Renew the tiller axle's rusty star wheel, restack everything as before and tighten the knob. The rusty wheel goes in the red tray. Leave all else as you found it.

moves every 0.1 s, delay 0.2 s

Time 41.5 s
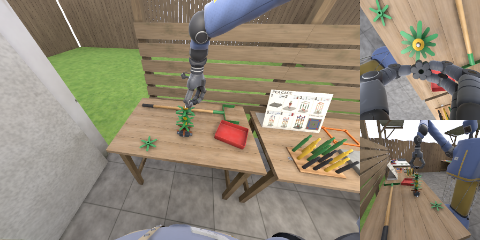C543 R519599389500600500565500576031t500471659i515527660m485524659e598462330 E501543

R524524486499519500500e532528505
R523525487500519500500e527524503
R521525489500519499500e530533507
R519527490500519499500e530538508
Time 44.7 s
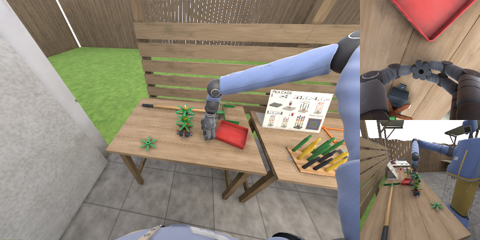C543 R543662386500600499522500402031t500471659i515527660m485524659e630524348 E501543

R500516499t500509497m500496499
R499508500t500507498i500492497m500497499
R499503499500500500500t500503499i500497499m500499500
Rt500500499i500501500m500501500
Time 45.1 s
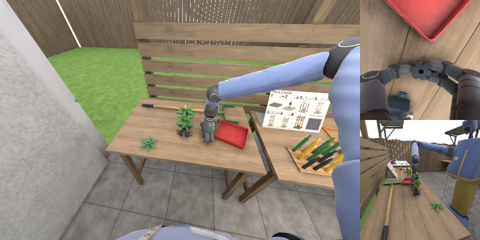C543 R543669386500600500515500401032t500471660i515527660m485524659e630529349 E501543

Rt500498499i500502500m500502500
R499499499t500497499i500503500m500503499
Rt500496500i500504500m500504500
Rt500492502i500509505m500511504
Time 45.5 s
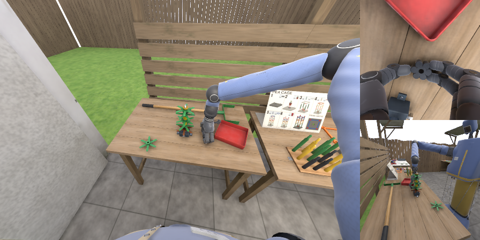C543 R543670386499600500515500401036t500469660i515529660m485526660e630530349 E501543

Rt500494502i500506503
Ri500504503
R499498499
R499493499t500501500i500503501m500502501
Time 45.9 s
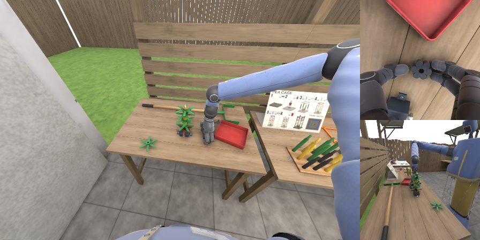C543 R543670386499600500515500401050t500462661i515535663m485535663e629530349 E501543

R499485499t500501500i500503501e502492497
R499473499500502500500i500501500e502484495
R498464500500504500500t500499501e503479493
R494454500500506500500i500499500
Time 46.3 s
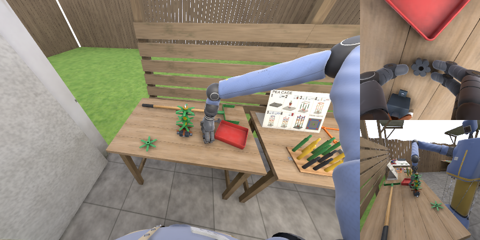C543 R543666386499600500515500401052t500463661i515538664m485537664e630528349 E501543

R489448499499508500500
R485445498499509499500
R483445498499510499500t500504497i500496497m500496497e492470495
R482444498499510500500t500502499i500499500m500498500e491469494
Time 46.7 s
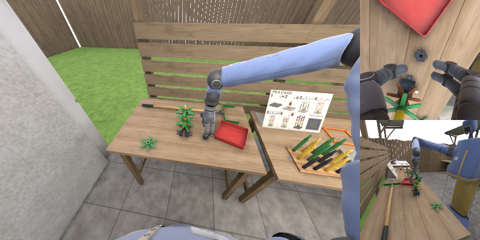C543 R540646386499600500505500400053t500462662i515537664m485537664e631518345 E501543

R481445498499511500500t500504498i500497499m500497499e491472494
R479447499499512500500t500501499i500501500m500501500e488475496
R477449502498513500500t500501501i500498499m500498499e483474498
R472454507498513500500t500503500i500496498m500496498e472463498
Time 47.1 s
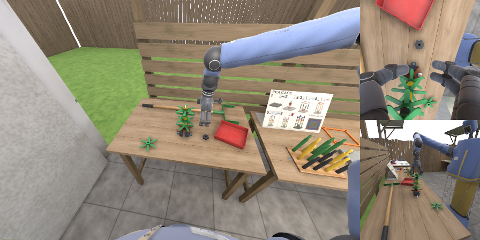C543 R533623386499600499489499401047t500465660i515535663m485535663e627505343 E501543

R468462511499513500500t500500499i500498498m500498498e467467501
R466472512500512499500i500500499m500501500
R467484513499511500500t500500498i500500499m500500499
R468494514499510500500
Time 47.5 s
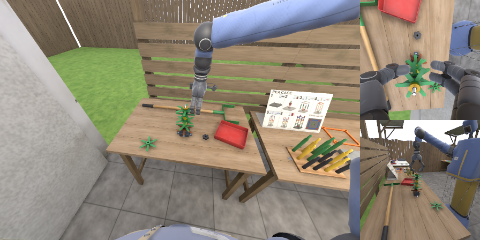C543 R521605389499600498470498405043t500466660i515532661m485532661e617490342 E501543

R472503513500510500500
R479511508500509500500
R487516503500506500500t500505500i500496500m500496500e491512510
R494514501501503501500t500506500i500495500m500495500e497509506
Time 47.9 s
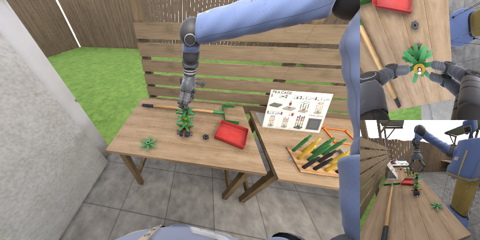C543 R509604395499600497456496410043t500466658i515532660m485532660e604490347 E501543

R498508499i500495500m500495500e500507503
R500503499t500503500i500495500m500495500
R499500499500500500500t500502500i500495500m500495500
Rt500502500i500495500m500495500
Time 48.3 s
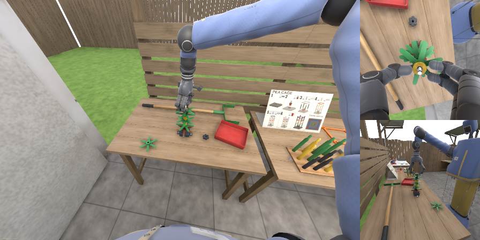C543 R507610395498600497452496412033t500472658i515528660m485528660e602493350 E501543

Rt500503500i500495500m500495500
Rt500503500i500495500m500495500
Rt500503500i500495500m500495500
Rt500498500i500495500m500495500
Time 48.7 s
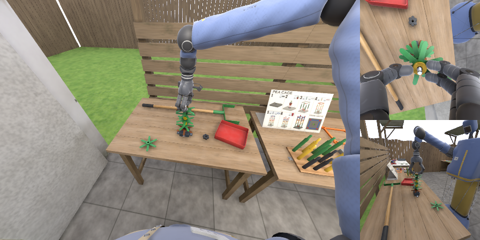C543 R507610395498600497452496412025t500474658i515522660m485522660e602493350 E501543

Rt500499500i500499500m500499500
Rt500503499i500498499m500498499
Rt500507497i500498498m500498498
Rt500508496i500496497m500496497
Rt500507497i500495497m500495497
Rt500508497i500493497m500493497
R499495499
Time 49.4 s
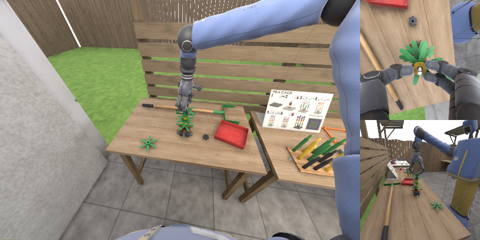C543 R507610396498600497452496412021t500475658i515520660m485519660e602493350 E501543

R499491499
R499483499
R499476498
R499470497500501500500e497477489
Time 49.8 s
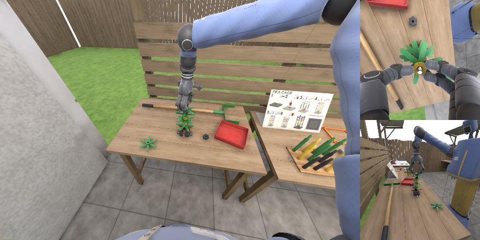C543 R507608396498600497452496412021t500476659i515520660m485519660e602493350 E501543

R502471495500502500500e496470484
R509478487500503499500e507478484
R518490478500504500500e521493486
R525508471500504500500
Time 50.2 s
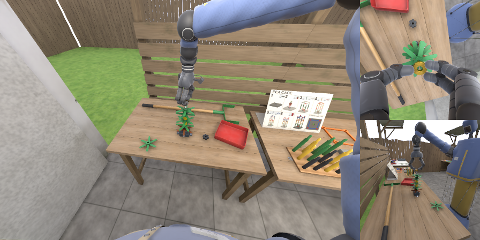C543 R507599395498600497451496413021t500476659i515520660m485519660e601484345 E501543

R528524466500504500500
R526536467499504500500
R522542470499504500500
R520544473499503500500e527535504
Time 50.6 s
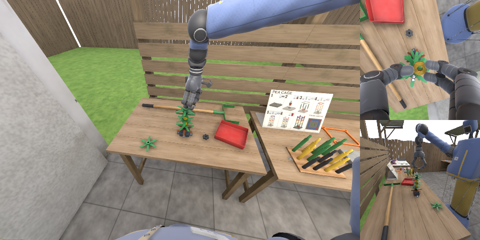C543 R517600384498600498446497416021t500476659i515520660m485519660e613484340 E501543

R519546473500503499500e526534504
R520547474500503500500e523532502
R519546476500503500500
R518547476500503500500
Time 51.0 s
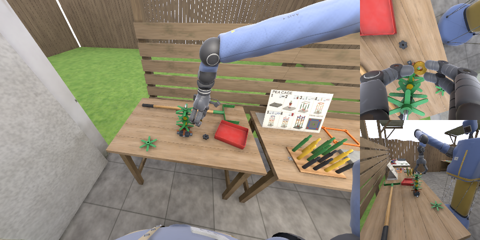C543 R525617374497600497442496418021t500476659i515520660m485519660e625497341 E501543

R518548475500503500500
R518547477500503500500e517533501
R518548478500503500500e514534501
R513545482500503500500e511532502
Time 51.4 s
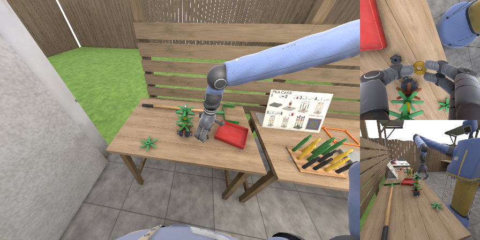C543 R535640362497600498438496421021t500476659i515519660m485519660e633511342 E501543

R508542487500503500500
R504535494
R501527498
R499517499
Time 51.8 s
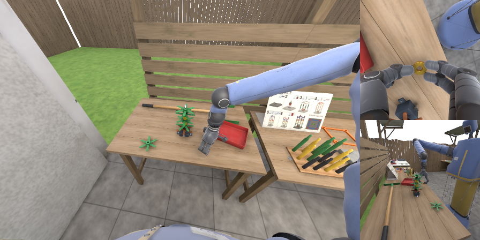C543 R540658356497600497435496424021t500476659i515519660m485519660e636524343 E501543

R499509499t500506498i500495498m500495498
R499504499t500502499i500498499m500498499
Rt500499500i500501500m500501500
Rt500497500i500502500m500502500
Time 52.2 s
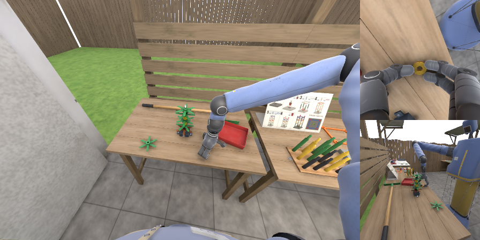C543 R541669355497600497434496425021t500476659i515519660m485519660e636530345 E501543

R499500499t500496501i500504500m500504500
Rt500495500i500505500m500505500
Rt500491500i500511500m500511500
Rt500494501
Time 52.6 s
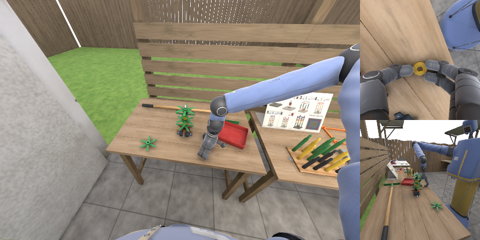C543 R541670355497600497434496425025t500473659i515521660m485521660e636531345 E501543

Rt500496500
R499497499
R499493499
R499486500e503490496
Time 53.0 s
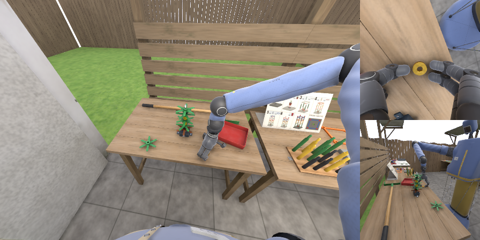C543 R541670355497600497434496425042t500466659i515531661m485531661e636531345 E501543

R497473503501499501500e506482492
R494462507501497503500e510478487
R490456514502496504500e510476486
R487453519502496504500e505475488
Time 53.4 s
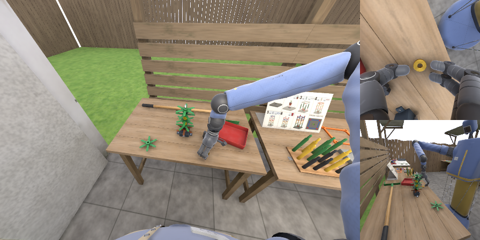C543 R541664355496600498435496424043t500466659i515532661m485532661e637527343 E501543

R486453522501495503500e501476491
R485453523501495503500t500502500i500498500m500498500e502478491
R485453523501496504500e502479490
R485452523502496504500t500502500i500499500m500499500e503480490
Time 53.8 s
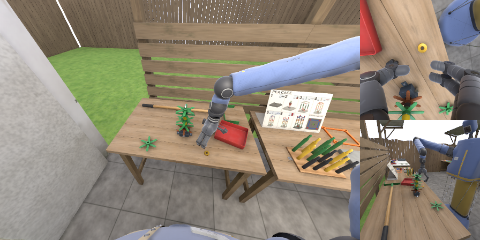C543 R536645363491600500440495420043t500466659i515532661m485532661e639515339 E501543

R485454522502495505500t500502500i500499500m500499500e503482490
R484455523502495505500e500483492
R481456525502495505500e497485495
R478459526502494505500e494488499
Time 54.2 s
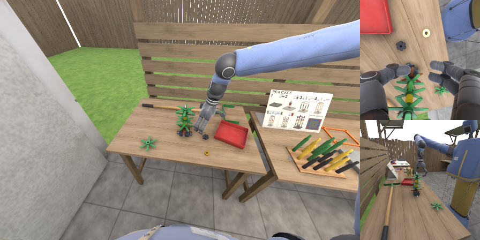C543 R531628372486599501445493417040t500468659i515530660m485530660e639506335 E501543

R475466525503494505500e492493503
R473475523503495505500e489496506
R473485521502495505500e488501509
R474493519502495505500e489505511
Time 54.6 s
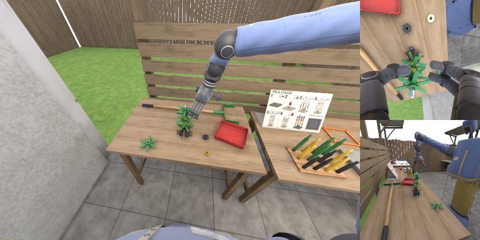C543 R521609384477597503454492412038t500469659i515530660m485530660e635499334 E501543

R477503516502496505500e492510511
R480510513502496504500
R486515507502497503500
R491515503
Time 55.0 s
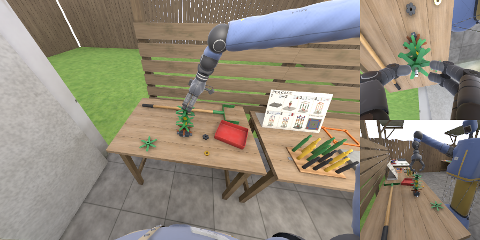C543 R511605393471596503461491408038t500469659i515530660m485530660e630500339 E501543

R495512500
R497507500t500504500i500495500m500495500
hold
Rt500504500i500495500m500495500
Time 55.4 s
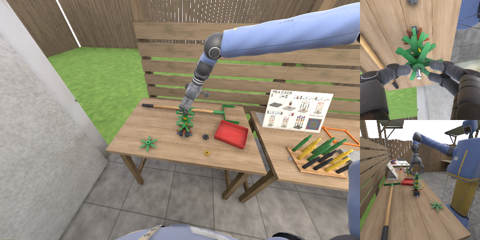C543 R506611395468595504464491407038t500469659i515530660m485530660e628504342 E501543

Rt500503500i500495500m500495500
Rt500498500i500495500m500495500
Ri500495500m500495500
Ri500495500m500495500
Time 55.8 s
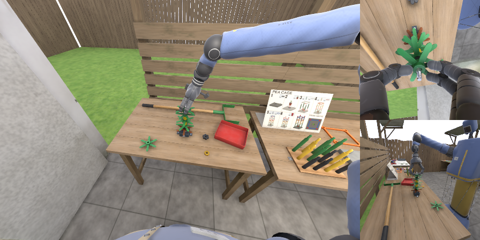C543 R506612395468595504463492407029t500473659i515524660m485524660e628505342 E501543

Ri500495500m500495499
Ri500495500m500495499
Ri500495500m500495500
Ri500495500m500495500
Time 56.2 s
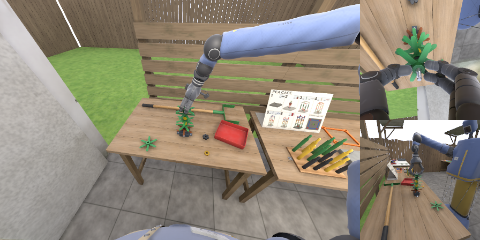C543 R506612395468595504463492407025t500471658i515519660m485519660e628505342 E501543

Ri500501500m500495500
Ri500501500m500495500
Rt500506499i500498499m500498499
Rt500512497i500493497m500494496
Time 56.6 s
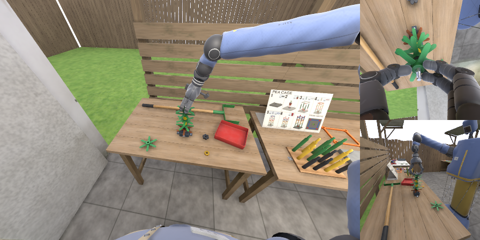C543 R506612395468595504463492407021t500470658i515515660m485514661e628505343 E501543

Rt500516494i500489495m500490493
Rt500516494i500487494m500488493
Rt500516493i500485493m500486492
R498497499
R498493499
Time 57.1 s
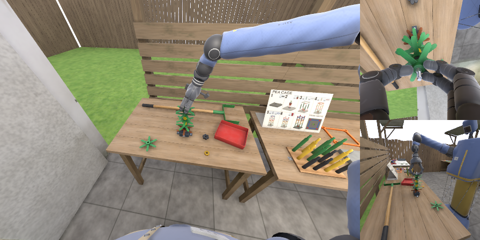C543 R506612395468595504463492407019t500474658i515516661m485514661e628505343 E501543

R499486499t500514494i500487493m500487492
R499478499t500512495i500488494m500489493
R499474499t500511495i500489494
R499472499e500486493
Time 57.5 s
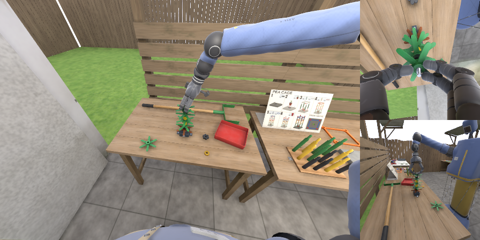C543 R506610395468595504463491407018t500474659i515516661m485514662e628504342 E501543

R499472499t500513494i500488494m500488492e500486493
R500473499t500514493i500487493m500487491e502488493
R505476502500502500500t500515493i500486493m500486491e504491493
R513481506500504500500e509495491
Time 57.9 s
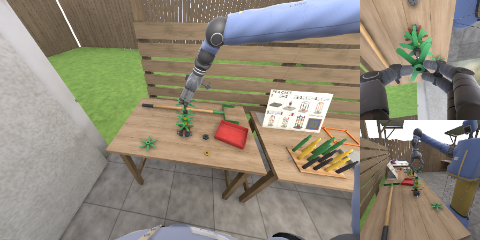C543 R506598395468595504463492407018t500474659i515516661m485514662e628498339 E501543

R525492511500506500500e516503490
R536504516500507500500e520510490
R539518518500506500500e522516492
R538529517500505500500e520521495
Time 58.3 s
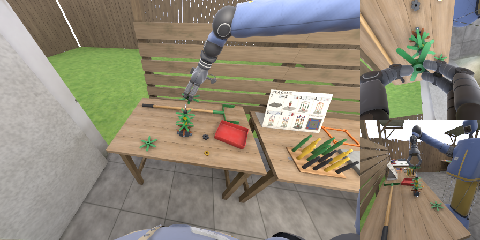C543 R514592399468595506457492410018t500474659i515516661m485514662e632495335 E501543

R534536516500505500500e517524498
R530538515500505499500
R528542513500505499500
R525544512501504500500
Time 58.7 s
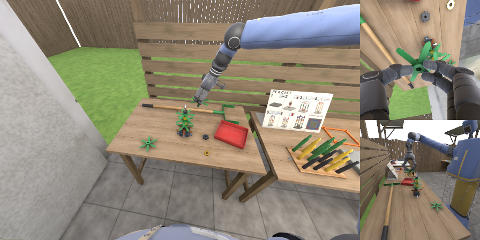C543 R530606407468594508451491414018t500474659i515516661m485514662e640503332 E501543

R523545511501504500500e511528502
R521546510501504499500e508525503
R518547510501504500500e504525505
R517548510500505500500
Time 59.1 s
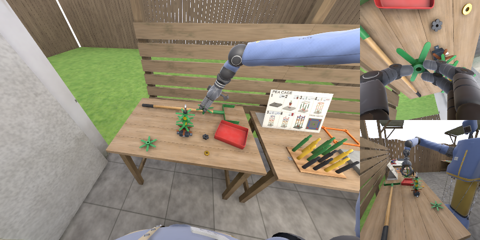C543 R541625413469595510445491417018t500474659i515516661m485514662e645514333 E501543

R515549508500505500500
R513549506501505500500
R508545504501505500500e501528506
R504538502501504500500e497522507
